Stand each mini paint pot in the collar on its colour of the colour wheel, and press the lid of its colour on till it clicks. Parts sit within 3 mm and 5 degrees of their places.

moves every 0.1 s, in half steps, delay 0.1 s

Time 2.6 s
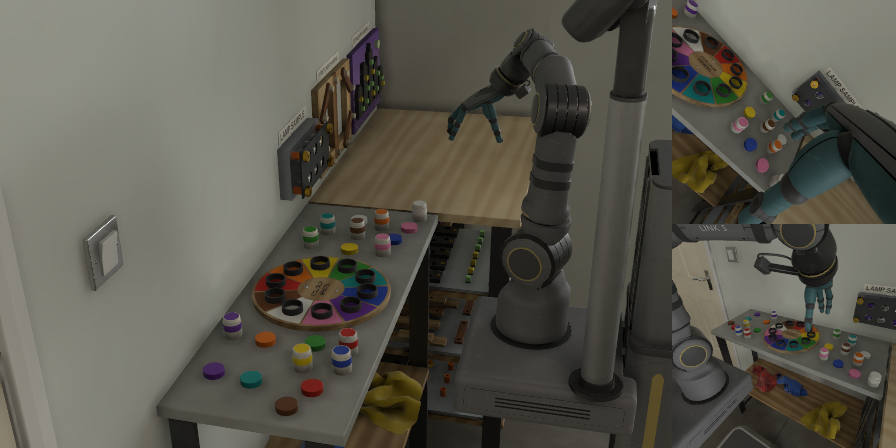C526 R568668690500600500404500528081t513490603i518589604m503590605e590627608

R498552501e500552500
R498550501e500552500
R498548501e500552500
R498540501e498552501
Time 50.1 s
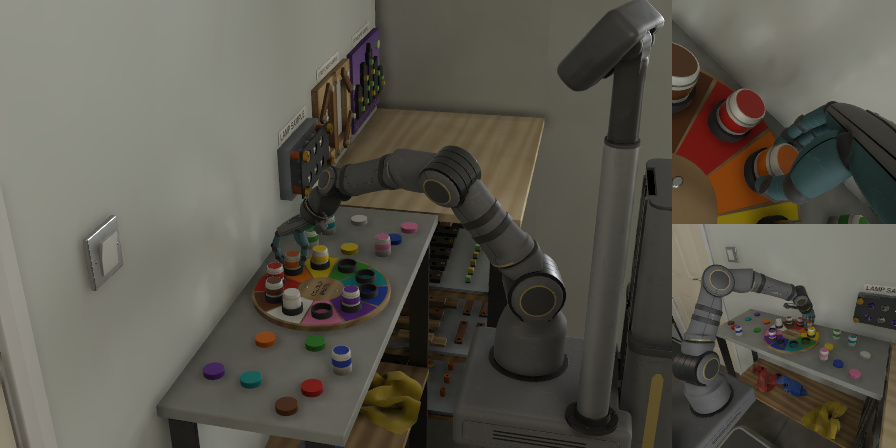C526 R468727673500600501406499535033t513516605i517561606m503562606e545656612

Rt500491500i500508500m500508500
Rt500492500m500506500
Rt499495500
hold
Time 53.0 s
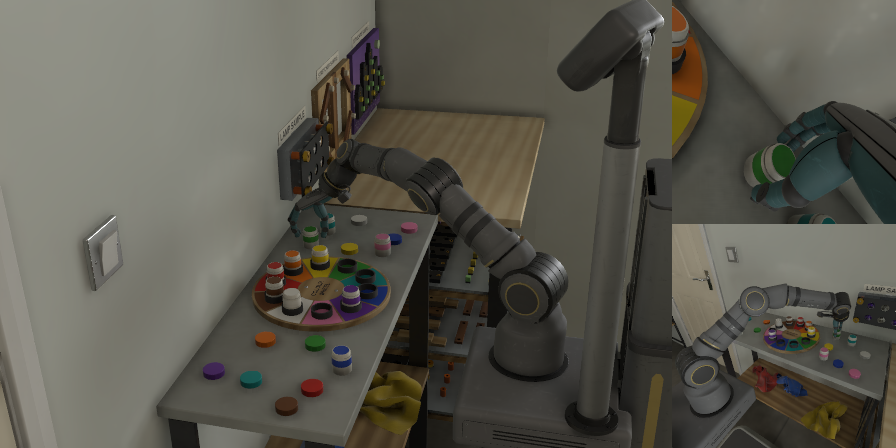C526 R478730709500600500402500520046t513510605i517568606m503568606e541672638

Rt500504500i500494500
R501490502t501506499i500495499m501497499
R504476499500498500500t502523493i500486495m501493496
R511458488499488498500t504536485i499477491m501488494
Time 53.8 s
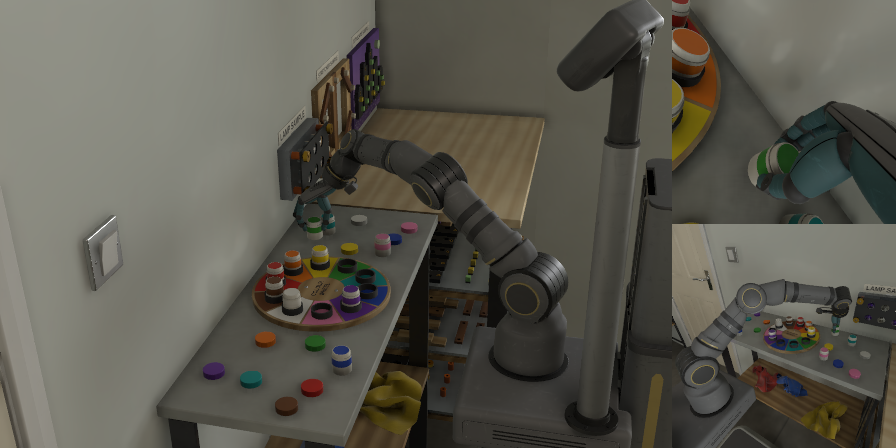C526 R481723705501600501400501509028t513519604i516559605m503560605e543667637

R564486405501454492500t502529490i501480494m501489497
R556496402501454492500t501524492i500483495m501490497
R549500402498454491500t501520494i499487496m501492497
R537506413498458491500t500516496i499489497m501493498
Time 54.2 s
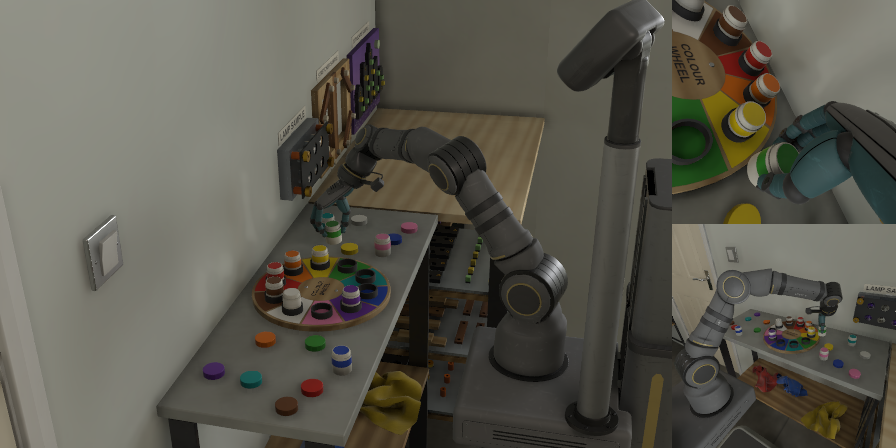C526 R492719689505600503402506482028t513519604i518559605m503560606e551656628

R525508427499464493500t500514497i500490498
R516514450501476494500i499491498m500494498
R508514472t501519495i499489497m500493498
R504512489499496498500t502524493i499486496m500491497
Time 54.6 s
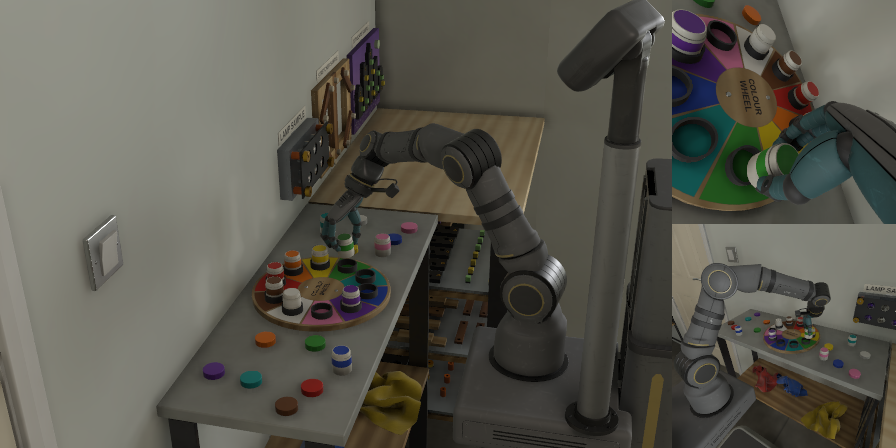C526 R498720676509600505409510460029t512517604i518558605m503560605e556652623

Rt503527491i499484495m501490497
Rt503529490i499482494m501489496
hold
hold
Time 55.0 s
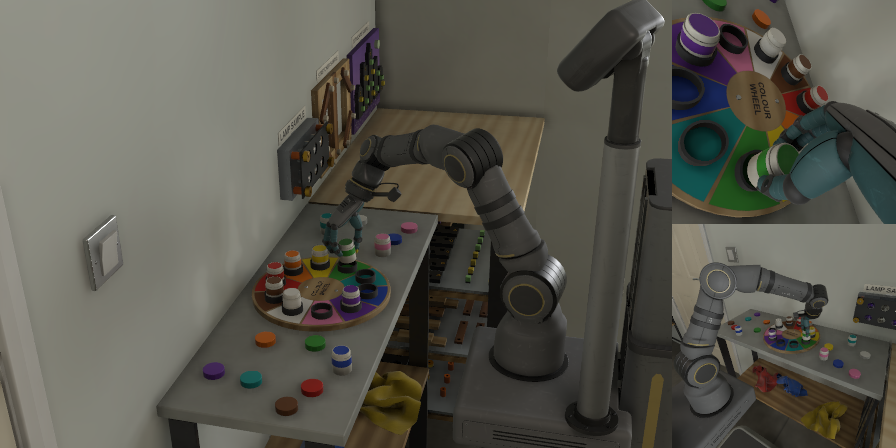C526 R498722675509599504410510459028t512518604i517558605m503560605e556651622

R499504498498500501500t503527491
R500510497498500504500t503526492i500483495m500490497
R500514497496500508500
R503514500496500511500t502524493i500485496m500491497e498500501
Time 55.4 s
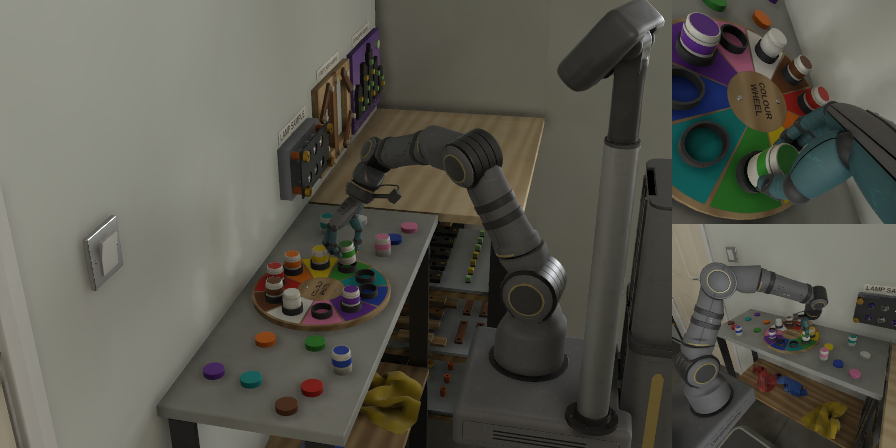C526 R498723674508600504409509459028t513518604i518558605m503559605e556651622

R504514502493500514500t502523493i499486496m501491497
R505514503494500515500t502521494
R505514503i499487496m501492497
R501512502t501516496i500490497m500494498
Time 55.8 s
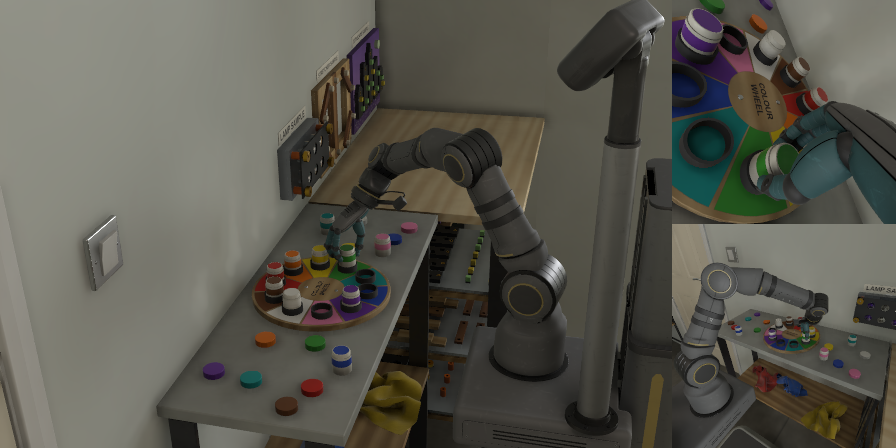C526 R498726674500600500409500459029t513518604i518558605m503560605e556652623

R500508500498500501500t500505499i500497499m500498499
Rt500499500i500501500m500501500
R500500500t500499500m500501500
R500498500t500499500i500502500m500502500
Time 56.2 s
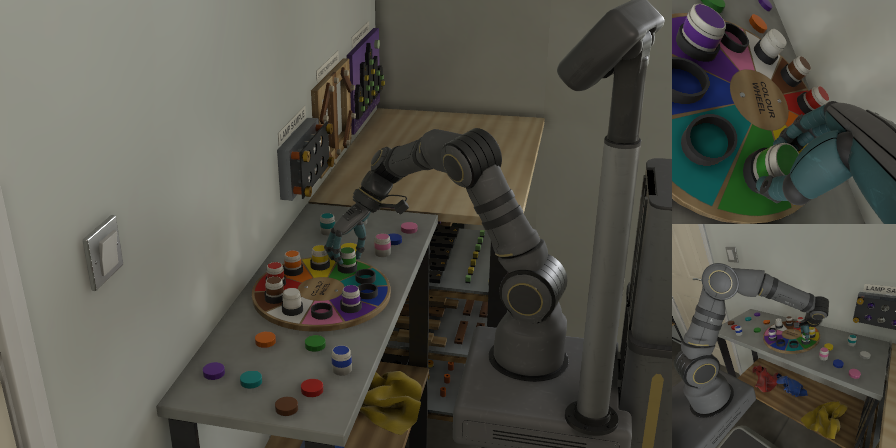C526 R499727674498600499409498459032t513516604i518560605m503561605e556652624

Rt500498500i500502500m500502500
Rt500495500i500506500m500505500
Rt500492500i500509500m500508500
Rt500494500i500507500
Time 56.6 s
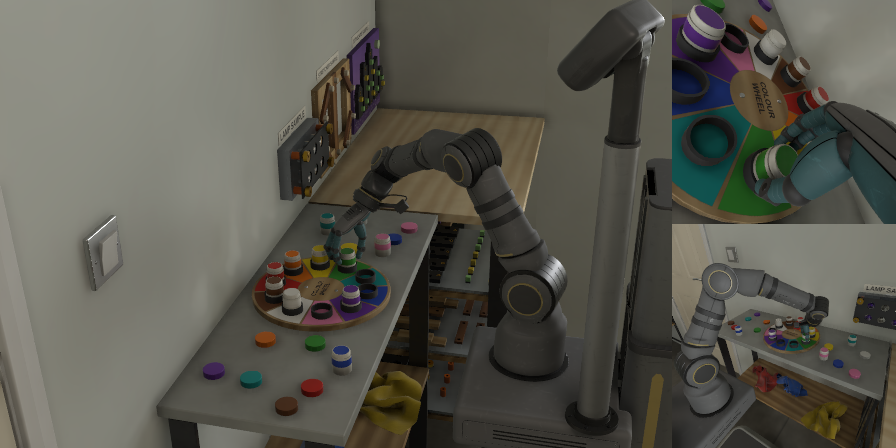C526 R499727674498600499409498459039t513513604i518564605m503564606e556652624

Rt500497500
R500496500
R500474500t500499500i500501500
R505452506
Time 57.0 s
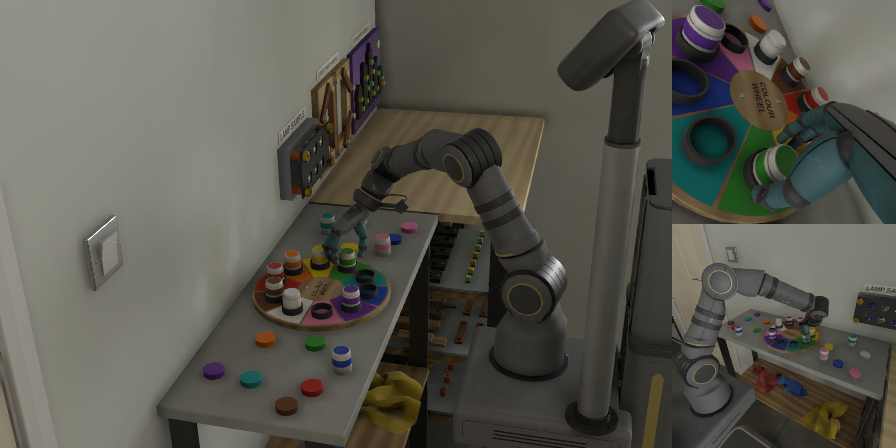C526 R499727674498600499409498459049t512509604i518569605m503570605e556652624

R527448532502510499500i500501500
R551458562500520497500
R573476585500528497500
R579490593500530497500
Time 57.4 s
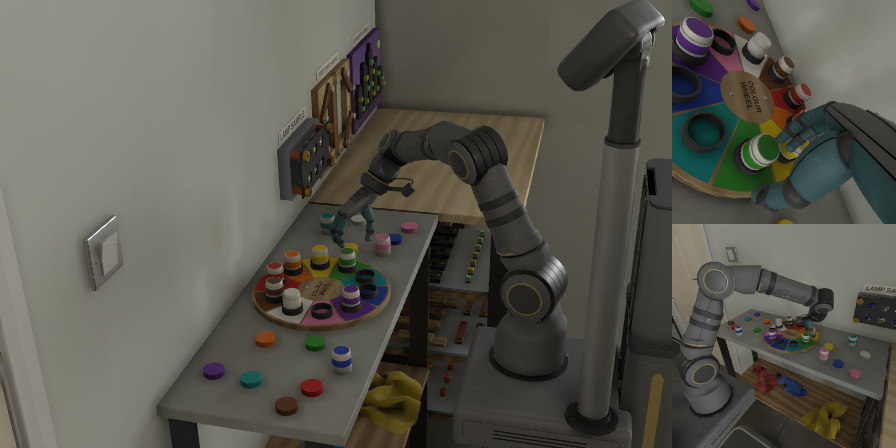C526 R504718681499600500406499465050t512508604i518570605m503570605e558651624

R573504585502528499500
R560510570500524500500
R538516546500516500500
R522518526
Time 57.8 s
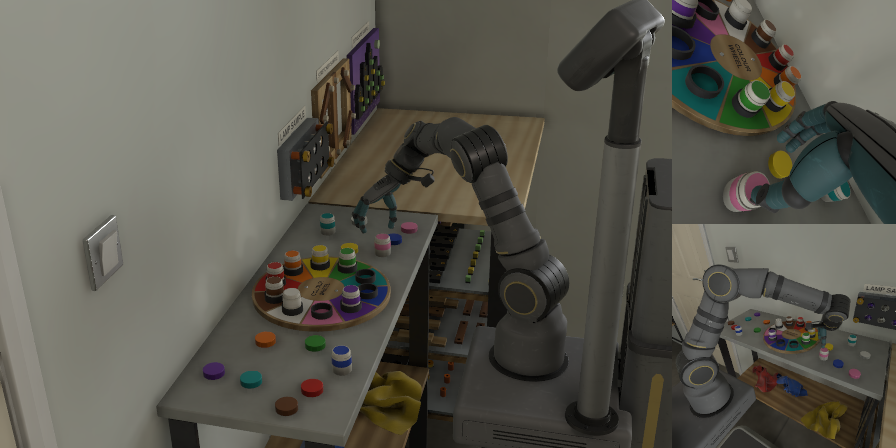C526 R516719695500600500402499481050t512508604i518570605m503570605e560652629

R508514509
R501508502
hold
hold
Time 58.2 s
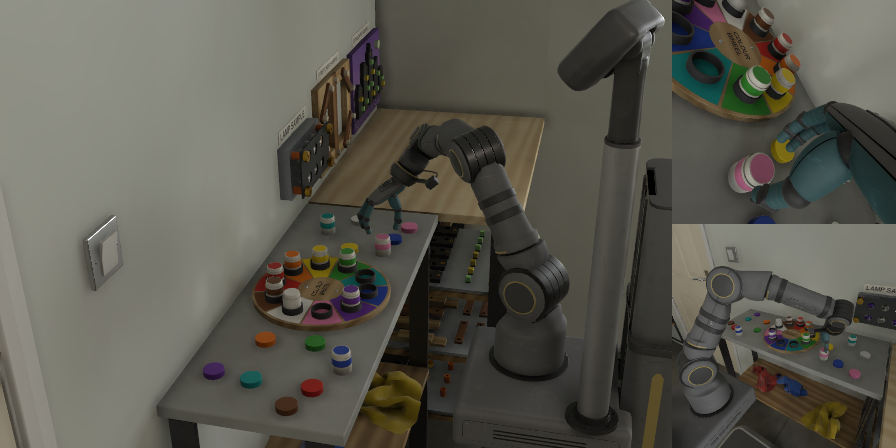C526 R518721697500600500401500483050t512508604i518570605m503570605e559653631

hold
R502518499
R504538499502502499500
R503550500
R502546499t500503500i500497500m501497500
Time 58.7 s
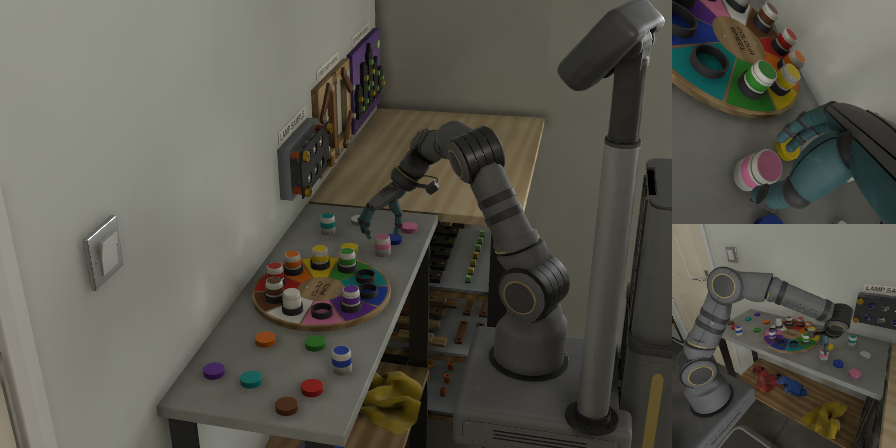C526 R519725697500600500401500483050t512508604i518570605m503570605e559653631

R500532500t500509500i500492500m501491500
R500518500t500512500i500488500m500488500
R498508501t500512500i500489500m500489500
Rt501509499i499494499m500497499
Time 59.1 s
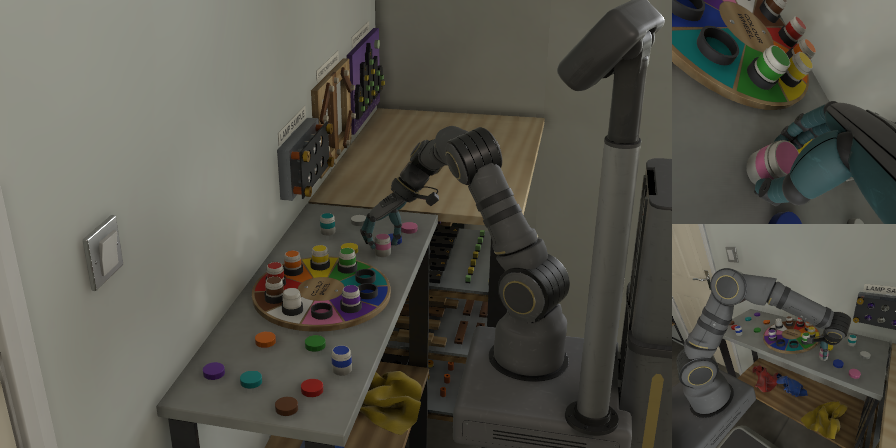C526 R519731697500600500401500484033t512516605i518562605m503561606e558655633

R499488498t502523493i499486496m500494497e496500495
R499470498t504537484i499477491m500489495
R495442491500496500500t504538482i499475490m500487495
R488424479500492500500t505539482i499472489m501484495
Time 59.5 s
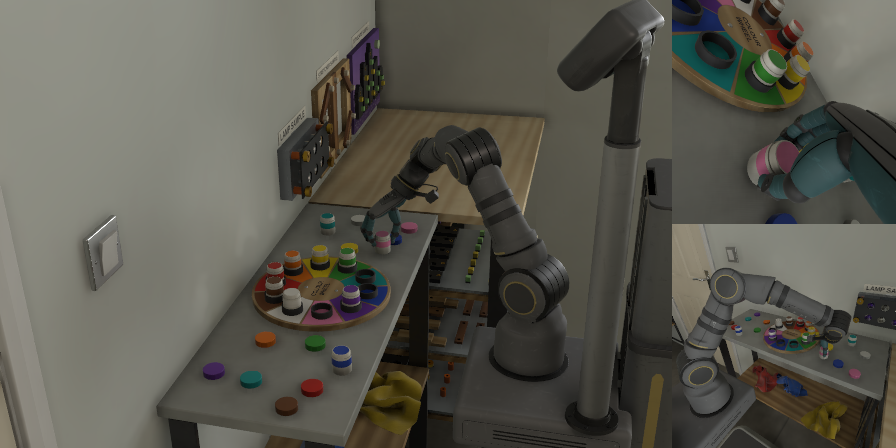C526 R519728697500600501401500484028t512520604i518560605m503560605e558654632

R475418451500484497500t505537483
R460422424500476497500t504534485i501475491m501486495
R448444400502470496500t502530488i502479493m501489496
R443464387502466496500t501525491i501482495m501491497
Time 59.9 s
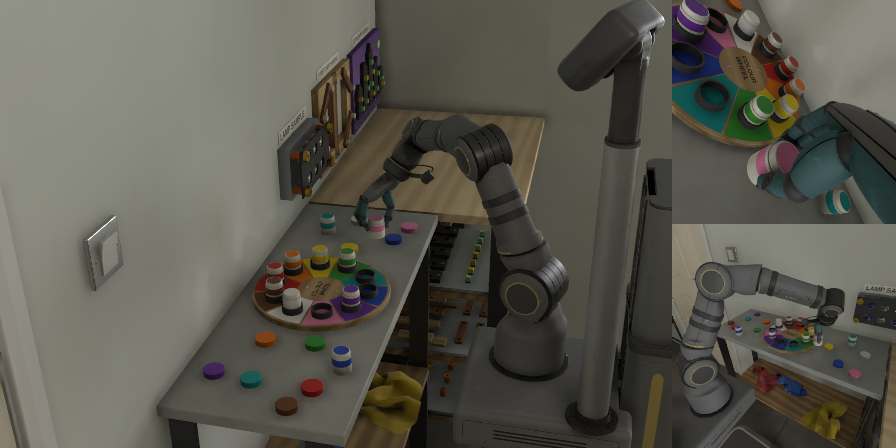C526 R514714687501600501404502473028t513519604i518560605m503559605e561650626

R439484379502464496500t501521494i498485496m501492498
R439494379502462496500t501518495i499487497m501493498
R438498378503462495500t501517496i499489497
R438500378502462493500t501515496m500494498
